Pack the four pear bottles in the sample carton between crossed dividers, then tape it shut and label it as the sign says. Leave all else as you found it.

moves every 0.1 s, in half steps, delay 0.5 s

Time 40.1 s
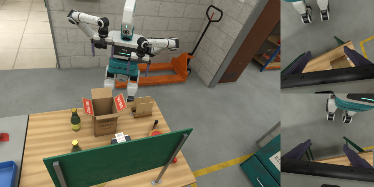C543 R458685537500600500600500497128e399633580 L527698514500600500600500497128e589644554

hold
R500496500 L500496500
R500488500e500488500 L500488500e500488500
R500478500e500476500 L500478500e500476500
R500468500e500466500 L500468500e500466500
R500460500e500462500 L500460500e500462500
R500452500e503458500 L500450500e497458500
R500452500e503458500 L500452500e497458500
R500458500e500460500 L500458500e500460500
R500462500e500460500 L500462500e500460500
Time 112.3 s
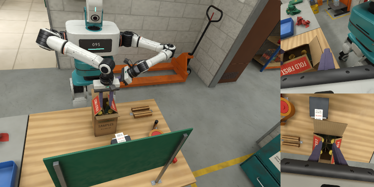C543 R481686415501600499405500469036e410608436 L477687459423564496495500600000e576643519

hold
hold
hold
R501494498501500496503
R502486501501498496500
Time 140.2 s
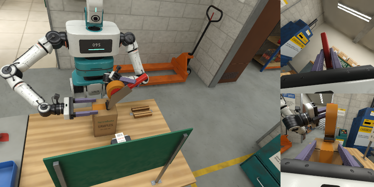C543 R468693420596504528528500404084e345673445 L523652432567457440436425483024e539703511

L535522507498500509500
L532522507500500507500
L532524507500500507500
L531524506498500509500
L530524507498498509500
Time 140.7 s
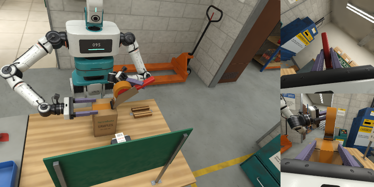C543 R468693420596504528528500404084e345673445 L534656435572464441446417485023e544702516

L528524506498500509500
L528520506496500512500
L530516507493500515500
L516520505496500515500e504498508
L503524500496500512500e494504501
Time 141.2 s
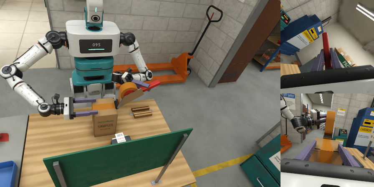C543 R468693420596504528528500404084e345673445 L543662438576471442456411487022e547702523

L492524497496500512500e481516498
L488524496496500512500e473522499
L488522496497500510500e472520504
L486526495e474520508
L486530495
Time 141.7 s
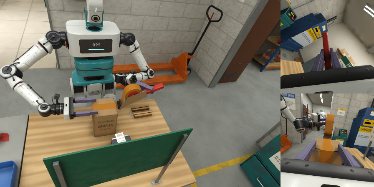C543 R468693420596504528528500404084e345673445 L548669439579477443465407490022e549702527

L488532496
L491532496
L491530496
L490518497
hold
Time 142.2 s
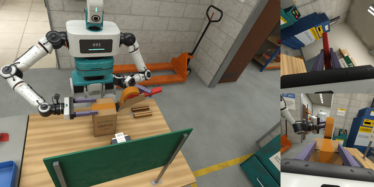C543 R468693420596504528528500404084e345673445 L546676439580479443469406490022e544706529

L491502496
hold
L491500496498502506500
L484492495499502502500
L478482493501500496500
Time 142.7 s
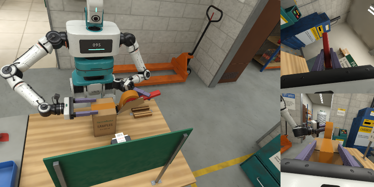C543 R468693420596504528528500404084e345673445 L546681439580479443469406490022e543707531

L474478491502502494500
L474476491502502494500
L473478492501502496500
L473478492501502496500
L474478491501502496500
L476476492501502496500
L475476493499502494500
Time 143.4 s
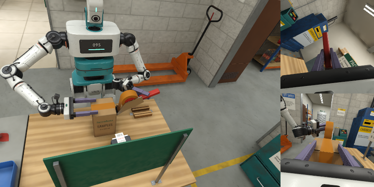C543 R468693420596504528528500404084e345673445 L543677438578474443460409488022e543707528

L475476493500502497500
L474478491501502496500
L472480491501502496500
L473482492500502497500
L472484491500502497500e493498480
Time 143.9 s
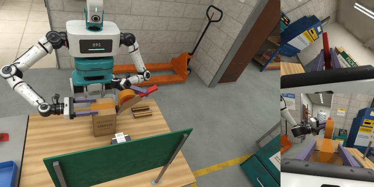C543 R468693420596504528528500404084e345673445 L539671436574466442449416484022e543706526

L470482490501502496500
L470484490500502497500
L472484491500502497500
L470482490500502497500
L470482490500502497500
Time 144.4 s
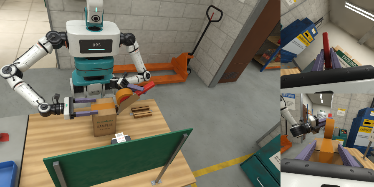C543 R468693420596504528528500404084e345673445 L534665435569459440439423481022e543705523

L470484493500502497500
L472484491500500497500
L472484491501500496500
L479484494501502496500
L492484497501502496500
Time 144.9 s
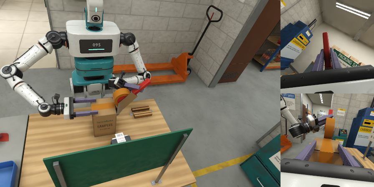C543 R468693420596504528528500404084e345673445 L527661433563453438429433479022e543704520

L509482502501500496500
R494512498 L524478505500500493500
R492494497 L534472508502500491500
R486472495 L540466508503500487500
R473454492 L536452500502500491500e544464508
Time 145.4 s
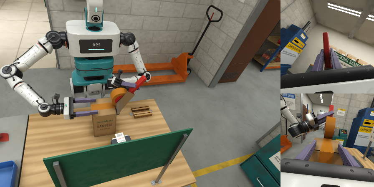C543 R468693420596504528528500404084e345673445 L522657432557448436422442477022e544703519

R456452489500500500500 L525438487501500496500
R442458483 L517432475
R438464483 L510434470
R447470484 L507444475
R459478488 L505460481
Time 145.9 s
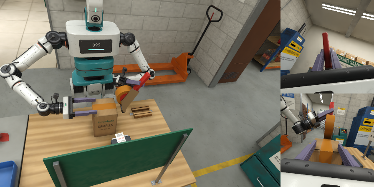C543 R466689419596506528528501404084e342669445 L530650433551444435416451476022e555696524

R479488494 L503478490
R494496498
hold
hold
hold
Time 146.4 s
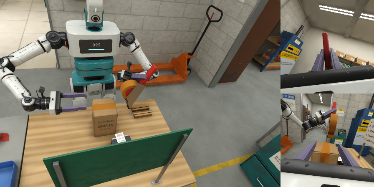C543 R451679415596506528528500404084e334663450 L534633426551444434416452476022e556692516

hold
L499500502
hold
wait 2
L504506491497504490500
L506516479499510479500
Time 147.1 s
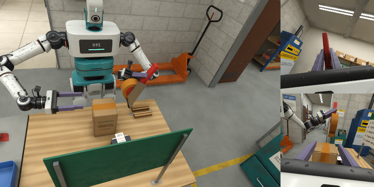C543 R450678414596505528528500404084e334662450 L534632426550444434415453476022e556691515

L507530470500516470500
L508540463502522464500e551454549
L510554454509528459500
L513566450515530454500
L517578448524530453500
L520586447530528455500
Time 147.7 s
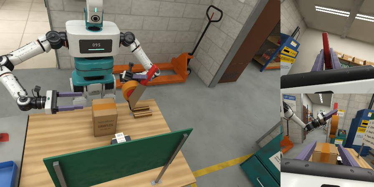C543 R450678414596505528528501404084e334662450 L534634423540438432409462481022e561688522

L524594448536526457500
L532602449542522459500
L540606450548514464500
L546610452551508469500
L554610456552500474500
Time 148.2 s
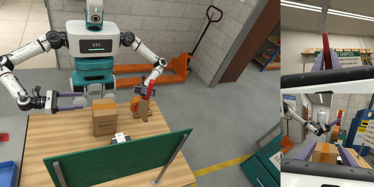C543 R450678414596506528528501404084e334662450 L538653410493442419400504506022e572673531

L560610458554492478500
L565608461555484481500
L572606465555478484500
L574602469553470487500
L576594473549462489500
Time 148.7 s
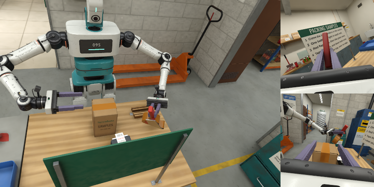C543 R450678414596506528528500404084e334662450 L549683396466488407409530529022e575661527

L570586481545454497500
L563574487540450503500
L550564493534448511500
L541552496527446518500
L529544502520448523500e468518453
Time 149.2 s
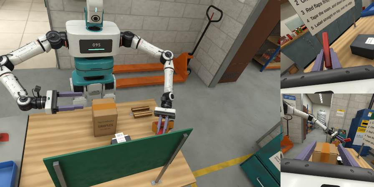C543 R450678414596506528528501404084e334662450 L566710386483534408408529528022e574652516

L518538506518452526500e469520461
L511526506513460525500e473514469
L505518504509468522500e478514476
L502520504506478515500
L500522503506486509500
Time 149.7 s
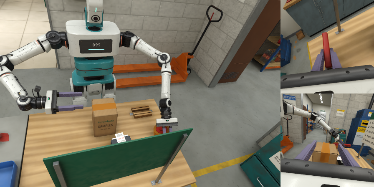C543 R450678414596506528528501404084e334662450 L584731382521565427402516486022e563650496

L500522500
L501524498
L501524498502500501500
L501520498
L498510499
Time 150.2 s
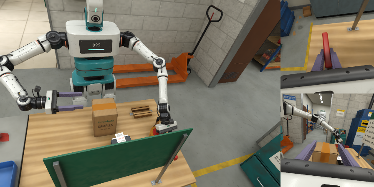C543 R450678414596506528528501404084e334663450 L587739383528576441410501457022e557655489

hold
L499502502
hold
R502500501499500502484 L500504500498500499528
R507498508500498510500
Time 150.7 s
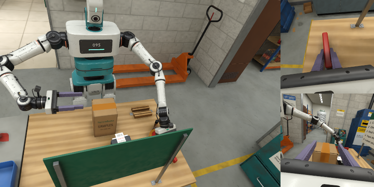C543 R450678414596506528528500404084e334662450 L587745382528577443410500456022e553660487

R512496514498496519460 L499500502
R517494523495494529460 L492484514
R521492529494494538460 L488464529
R524488531490496543460e509446479 L485450536500500500500
R524488528487498543460e517448475 L481448538500500503500
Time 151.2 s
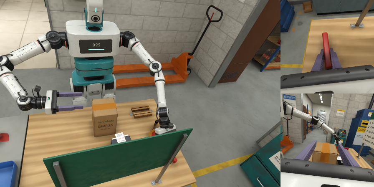C543 R450678415596507528528501404084e334662449 L587745383528577443410500456022e553660487

R519488522485502539460e516456479 L477456530499496512500
R515488517484504533460 L474468521496492522500
R511490511487504523479 L471478511493488532500
R507494508491504516500 L469484504492482544497
L462484501490480553500
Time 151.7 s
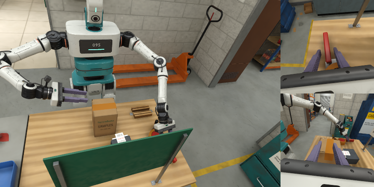C543 R456676422587539531532504405044e337650444 L584737389528577442410500456050e563649495

R502498501 L454480500488478559500
L450476502489478564500
R500500500500500500500 L445474503489480567500
L438470505488484569500
L430468509488486569495
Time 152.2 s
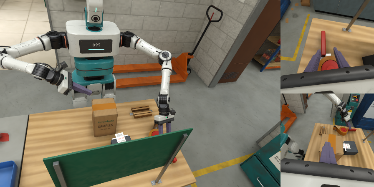C543 R459673425576562522528500404000e340643441 L576729393512579440421472446050e569647504

L418466515485492566500
L406466521480498563495
L397474527472502549500
L390486532469504534495
L388500535467500517500
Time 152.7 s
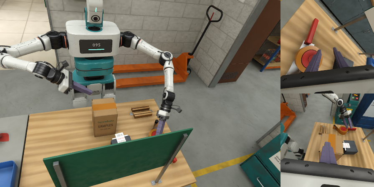C543 R459673425576562522528500404000e340643441 L561722394477568431465428440042e573655514

L392512536466492502500
L400522535470482493500
L413524532475474486500
L432520526481470485500
L453514519486468489497
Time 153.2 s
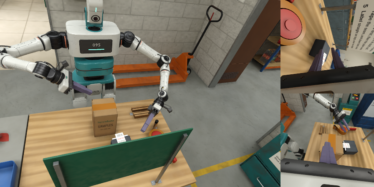C543 R459673425576562522528500404000e340643441 L534715401453535419503409460032e572673529

L472510514490474493497
L484506511494482495497
L494502505497490498497
L497500500500498500497
hold
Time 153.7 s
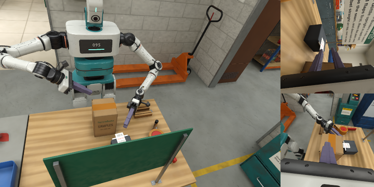C543 R459673425576562522528500404000e340643441 L511721409475517405499402482032e560694539

hold
L500502500500500500500
hold
L500500500
hold
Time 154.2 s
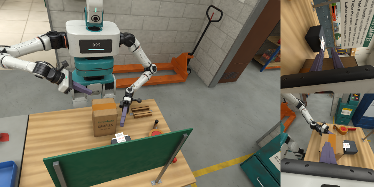C543 R459673425576562522528500404000e340643441 L507721411487514402498401486029e556698540

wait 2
L500518487
L497534475
L496534469500502500500
L496526469
L496516469
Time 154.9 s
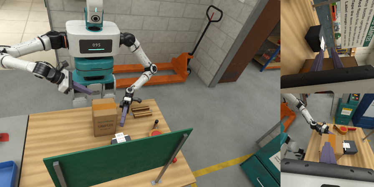C543 R459673425576562522528500404000e340643441 L507722411487514402498401486029e556698540

L496508469
L496504469
L495504474
L497502485
hold
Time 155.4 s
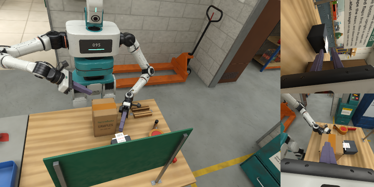C543 R459673425576562522528500404000e340643441 L506729404486514402498401486029e549704535

hold
L502500501500500500495
hold
hold
L500500500500500500495
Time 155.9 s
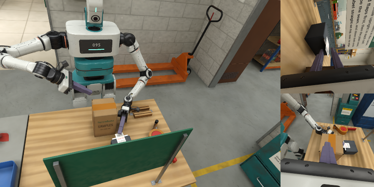C543 R459673425576562522528500404000e340643441 L505730398486514402498401486029e547705530

hold
L500500500500500500495
hold
L500500500500500500495
hold
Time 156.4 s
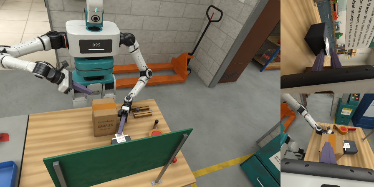C543 R459673425576562522528500404000e340643441 L506730398486514402498401486020e547705530

L500500500500500500497
hold
L500500500500500500497
hold
hold
